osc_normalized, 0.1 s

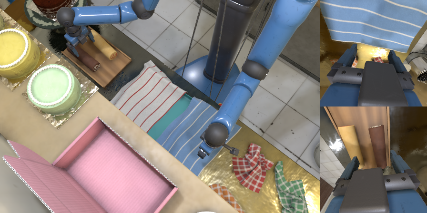R 414 -532 962, 0 0 -100, 99 -17 0, 94. L 524 211 952, 0 0 -100, -99 16 0, 94. Base. Camera 778 204 2078, -25 -22 -94, -53 84 -5

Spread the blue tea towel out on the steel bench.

[0.000, 0.000, 0.000, 0.000, 0.000, 0.000, -1.00, 0.000, 0.000, 0.000, 0.000, 0.000, 0.000, -1.00, 0.020, -0.001, 0.005]
